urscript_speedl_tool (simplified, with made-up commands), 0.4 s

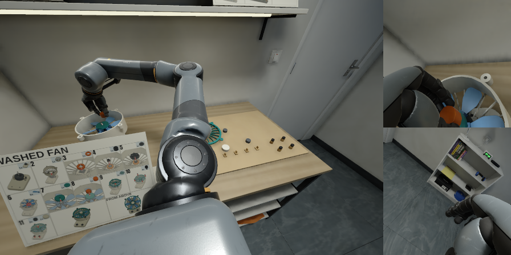R 439 285 -252, 0 100 0, 97 1 25, 96, tips 17 -13 122, 29 106 123, 6 107 125, -18 107 121. L -430 341 526, 1 100 2, 87 -1 -48, 23, tips 17 -26 124, 25 -66 125, 6 -66 125, -14 -43 56. Base. Head 76 40. Camera 552, 0 64 77, 100 0 0

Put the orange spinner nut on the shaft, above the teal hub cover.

right: speedl(in_tool([0.000, 0.000, 0.000, 0.00, 0.00, 0.00]), a=5)
right: rq_move(0)
right: set_thumb([0.000, 0.000, 0.000])
right: set_index([0.000, 0.000, 0.000])
right: set_middle([0.000, 0.000, 0.000])
right: set_ring([0.000, 0.000, 0.000])
left: speedl(in_tool([-0.050, -0.036, 0.043, 0.00, 0.00, 0.00]), a=5)
left: rq_move(232)
left: set_thumb([0.000, 0.000, 0.000])
left: set_index([0.000, 0.000, 0.000])
left: set_middle([0.000, 0.000, 0.000])
left: set_ring([0.000, 0.000, 0.000])
set_base([0.000, 0.000, 0.000])
set_head([0.00, 0.00])
